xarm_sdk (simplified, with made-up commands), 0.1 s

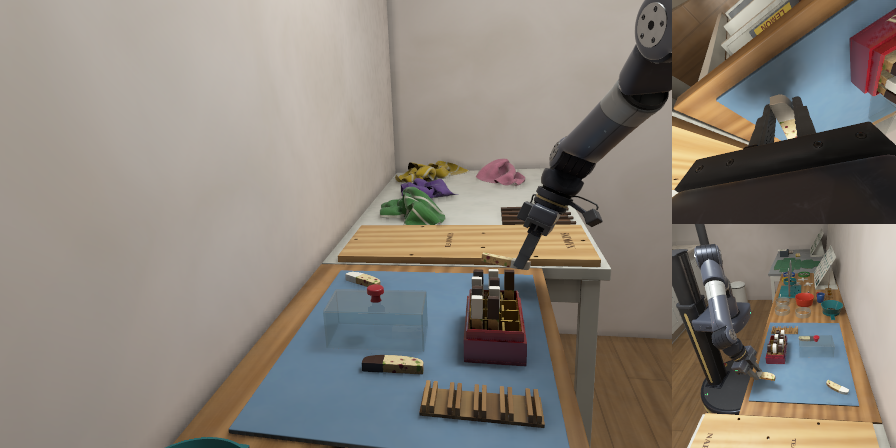R 396 -451 72, 39 13 -91, 11 98 19, 26. Base. Camera 360 604 463, 37 -89 -27, -93 -36 -8
arm.set_servo_cartesian([395.8, -450.9, 72.0, 168.3, 21.8, 169.3])
arm.set_gripper_position(198)
base.move(0.0, 0.0, 0.0)

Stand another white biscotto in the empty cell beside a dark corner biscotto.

arm.set_servo_cartesian([397.2, -427.7, 101.2, 155.1, 20.9, 147.1])
arm.set_gripper_position(185)
base.move(0.0, -0.1, 0.0)
